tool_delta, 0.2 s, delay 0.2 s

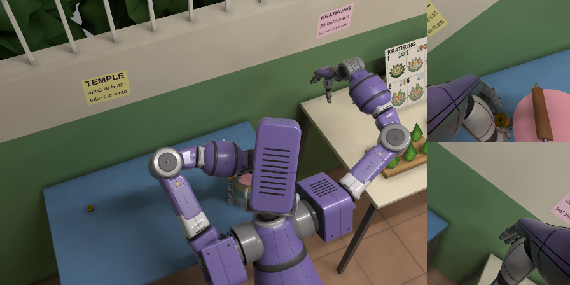R 397 1207 1205, 0 100 0, -40 0 92, 96, tips 15 -12 123, 21 106 124, 4 106 125, -13 107 122. L 33 1314 880, 1 100 1, 78 0 -63, 32, tips 15 -24 124, 24 -70 125, 7 -70 125, -10 -40 66. Base. Camera 1502, -2 79 62, 100 2 0

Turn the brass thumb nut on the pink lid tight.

R500500500500500500500t500500500i500500500r500500500 L499501502501499433501t500500500m500501500r500500500 B500500500
